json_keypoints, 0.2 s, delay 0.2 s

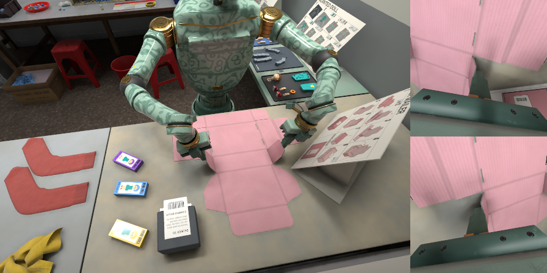R 616 -144 63, 0 31 -95, 0 95 31, 0. L 614 175 62, 1 -30 -96, 1 96 -30, 0. Base. Camera 989 -172 681, -60 6 -79, 15 99 -3
{"right": {"points": [616.2, -180.9, 177.2, 616.4, -153.8, 59.9, 616.3, -134.8, 66.0]}, "left": {"points": [612.5, 210.8, 176.5, 613.9, 184.9, 58.9, 613.8, 165.8, 64.8]}, "base": [0.0, 0.0, 0.000]}

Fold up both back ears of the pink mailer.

{"right": {"points": [615.4, -152.8, 170.2, 615.5, -104.5, 59.9, 615.4, -86.9, 69.4]}, "left": {"points": [612.4, 182.9, 170.0, 613.2, 134.6, 59.7, 613.1, 117.0, 69.2]}, "base": [0.1, -0.1, 0.000]}
